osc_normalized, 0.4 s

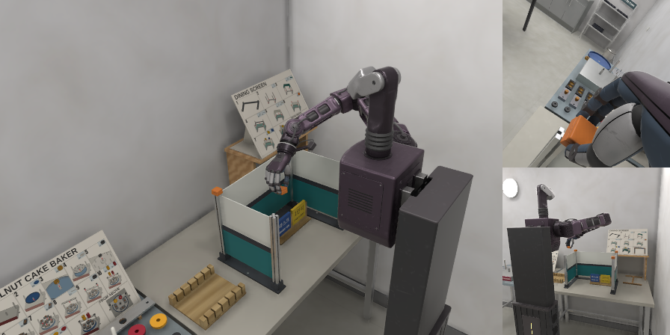R 376 -22 405, -18 18 -97, 0 98 19, 24, tips 12 19 105, 17 56 106, 3 56 105, -11 50 102, -23 51 92. Base. Camera -349 890 1157, 59 -63 -50, -75 -65 -7

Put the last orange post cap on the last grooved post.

[0.000, 0.012, 0.000, 0.000, 0.000, 0.000, 0.76, 0.008, -0.001, -0.004, 0.000, 0.000, 0.000, 0.000, 0.000, 0.000, 0.000, 0.000, 0.000, 0.000, 0.000, 0.000, 0.003, 0.264, -0.002]
